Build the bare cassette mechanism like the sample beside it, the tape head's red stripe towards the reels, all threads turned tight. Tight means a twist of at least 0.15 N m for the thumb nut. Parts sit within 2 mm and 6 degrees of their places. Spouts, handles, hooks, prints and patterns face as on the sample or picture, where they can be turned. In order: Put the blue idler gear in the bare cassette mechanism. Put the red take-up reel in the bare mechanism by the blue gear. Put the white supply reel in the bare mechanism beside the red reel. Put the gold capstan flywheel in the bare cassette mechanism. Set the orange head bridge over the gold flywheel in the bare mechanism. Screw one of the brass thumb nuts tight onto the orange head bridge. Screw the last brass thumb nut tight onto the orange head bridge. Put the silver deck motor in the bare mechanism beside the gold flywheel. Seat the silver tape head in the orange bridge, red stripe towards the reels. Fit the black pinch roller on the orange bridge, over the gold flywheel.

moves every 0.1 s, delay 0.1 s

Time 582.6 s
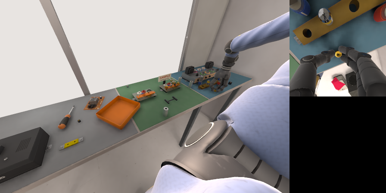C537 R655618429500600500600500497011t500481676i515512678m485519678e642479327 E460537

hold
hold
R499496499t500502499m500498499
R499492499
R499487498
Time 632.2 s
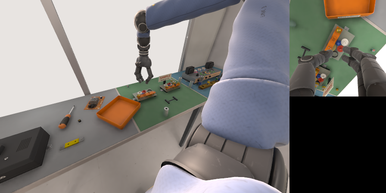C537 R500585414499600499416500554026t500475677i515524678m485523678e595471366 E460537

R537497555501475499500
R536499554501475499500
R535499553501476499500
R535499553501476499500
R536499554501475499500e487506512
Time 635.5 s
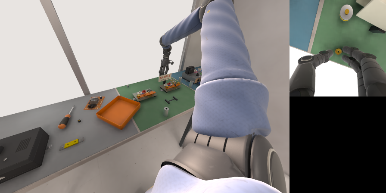C537 R553614494500600500433500426026t500475677i515524678m485523678e574488386 E460537

R500507498
R500502498
hold
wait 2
R500498499t500505500i500495500m500495500
Rt500506500
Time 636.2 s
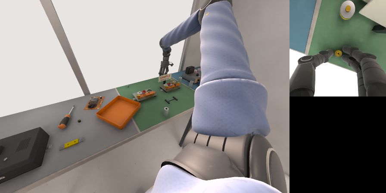C537 R553617495500600500433500425026t500474677i515524678m485523678e575490387 E460537

R500498498t500506500i500494500m500494500
Rt500506500i500494500m500494500
Rt500506500i500494500m500494500
Rt500501500i500494500m500499500
Rt500503499i500498499m500497499
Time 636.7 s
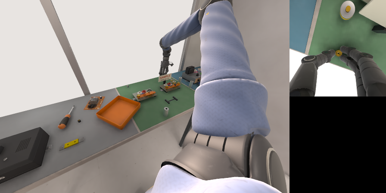C537 R553617494500600500433500426012t500481678i515516679m485517679e575490387 E460537

Rt500505498i500498498m500496498
hold
hold
hold
R500495498
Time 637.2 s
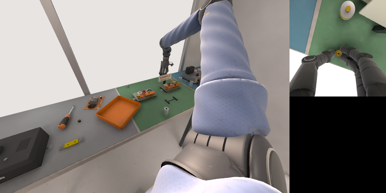C537 R553617494500600500433500426012t500482677i515515678m485517679e575490387 E460537

R500491499
R500484499
R499476497500498500500
R498464494500493500500
R495453489500484500500
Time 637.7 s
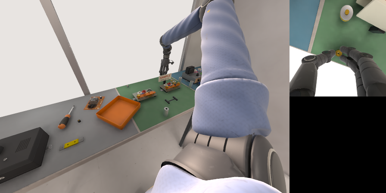C537 R553612494500600500434500425012t500482677i515516678m485517679e574487385 E460537

R491450479500469500500
R487454469500455500500
R484465461500448499500
R482476455499446499500
R480487451499445500500
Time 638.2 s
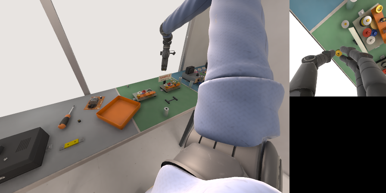C537 R548589482500600501491501400012t500482677i515516678m485517679e570466371 E460537

R480494450499445500500
R481497450499447500500e502480477
R480498451499448500500e514488482
R480499451499447500500e519492484
R480498450499446500500e517492484
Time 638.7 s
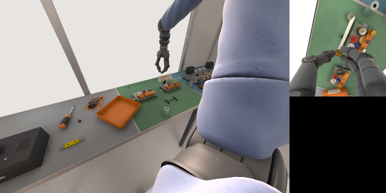C537 R537586457500600501579500438012t500482677i515516678m485517679e570449354 E460537

R479498449499446500500e516493484
R478498449499446500500e515495486
R479502451499446500500e513497489
R481506452498447500500e520504496
R482513455498449500500e536521510
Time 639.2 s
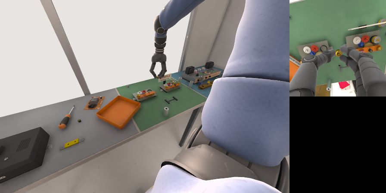C537 R526587431500600501594500533012t500482677i515516678m485517679e579444344 E460537

R484519460499451500500e548539524
R489524472499457500500e544547532
R493525483499465500500e524535528
R496520491499476500500e505517517
R497512494499486500500e498507509
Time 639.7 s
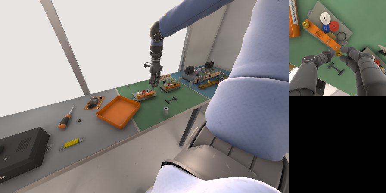C537 R518598413500600500539500592012t500482677i515516678m485517679e597459352 E460537

R499505497500494500500e499505506
R501502499500498500500
R501501499i500499500
hold
hold
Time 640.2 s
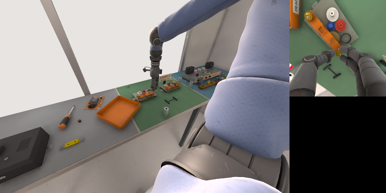C537 R518603412500600500526500597012t500482677i515516678m485517679e597461355 E460537

hold
hold
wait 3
R498501499
R497504499
R498506499
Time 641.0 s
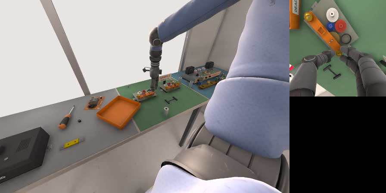C537 R517603412500600500526500597012t500482677i515516678m485517679e596461355 E460537

R499506499
R500505499501500500500
R500504499
hold
hold
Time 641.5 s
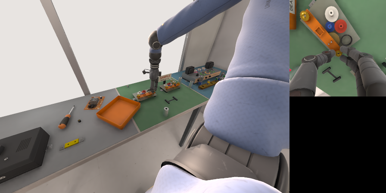C537 R517607412500600500526500597012t500482677i515516678m485517679e596462357 E460537

hold
R499499499500516500500t500506497i500498499m500495498
R499499499500533500500t500507497i500497499m500494498
R499499500500543500500
R499499500501547500500i500497499m500493498
R499499500501549500500
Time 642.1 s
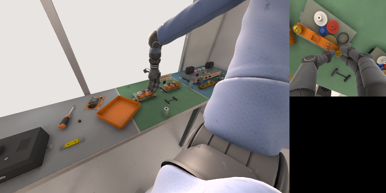C537 R517607412500600500562500579011t500483677i515515678m485517679e597465359 E460537

R500499500501549501500
R500499500501549501500
R500499500501550500500
R500499500500550500500
R500499500500550500500
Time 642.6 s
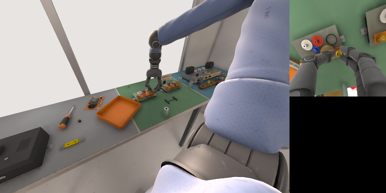C537 R517607413500600500600500499011t500483677i515515678m485517679e602471362 E460537

R501499500500549500500
R501499499501549500500
R501499499501550500500
R501498499501550500500
R501499499500549500500
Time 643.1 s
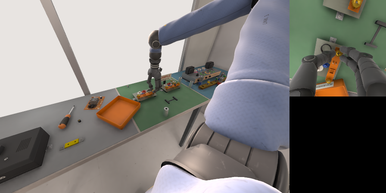C537 R517607413500600500560500420011t500483677i515515678m485517679e606477364 E460537

R501499498500549500500
R501498498501550500500
R501498498501550500500e508516506
R501499498500550500500
R501499498500549500500
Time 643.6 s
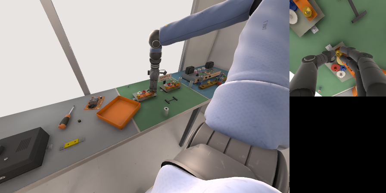C537 R518607413500600501473501404011t500483677i515515678m485517679e610483366 E460537

R500499497500549500500
R500499497501549500500
R500498498501548500500
R500498497500548500500
R500499497500548501500
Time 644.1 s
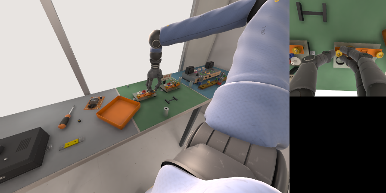C537 R518607413500600500408500462011t500483677i515515678m485517679e612488368 E460537

R500499498501548500500
R500498498501547500500
R499498498500547500500e504512505
R499499498500548501500
R499499498501548500500
